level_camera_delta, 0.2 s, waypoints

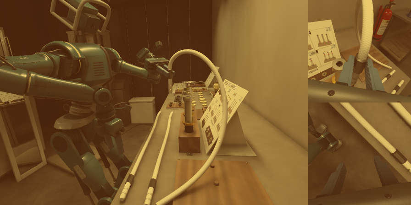R -165 305 610, 11 99 12, 73 0 -68, 55. L 62 56 777, 53 42 -73, -81 1 -59, 22. Base. Camera 388, -2 23 97, 100 7 0

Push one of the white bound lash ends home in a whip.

R500500500 L502504496498498498479 B500500500
